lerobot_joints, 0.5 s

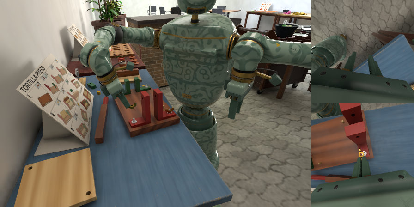R joints 120 9 -112 53 -81 110 -144, 587 -56 134, -32 20 -93, 54 84 -1, 3. L joints 118 68 -91 122 141 -120 -1, 443 305 142, 0 0 -100, 99 -11 0, 36. Torso joints 202. Base. Camera 1004 378 483, -70 -50 -51, -57 82 -3
{"right_j1.pos": 119.6, "right_j2.pos": 9.0, "right_j3.pos": -112.1, "right_j4.pos": 53.5, "right_j5.pos": -81.2, "right_j6.pos": 110.5, "right_j7.pos": -143.5, "right_grip.pos": 2, "left_j1.pos": 117.7, "left_j2.pos": 67.6, "left_j3.pos": -90.6, "left_j4.pos": 121.6, "left_j5.pos": 141.0, "left_j6.pos": -120.0, "left_j7.pos": -0.6, "left_grip.pos": 33, "t1.pos": 201.9, "forward.pos": 0.0, "left.pos": 0.0, "turn_left.pos": 0.0}

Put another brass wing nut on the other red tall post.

{"right_j1.pos": 115.6, "right_j2.pos": 8.7, "right_j3.pos": -111.8, "right_j4.pos": 53.6, "right_j5.pos": -81.9, "right_j6.pos": 105.6, "right_j7.pos": -142.1, "right_grip.pos": 0, "left_j1.pos": 117.7, "left_j2.pos": 67.7, "left_j3.pos": -90.6, "left_j4.pos": 121.6, "left_j5.pos": 141.0, "left_j6.pos": -119.9, "left_j7.pos": -0.7, "left_grip.pos": 33, "t1.pos": 201.9, "forward.pos": 0.0, "left.pos": 0.0, "turn_left.pos": 0.0}
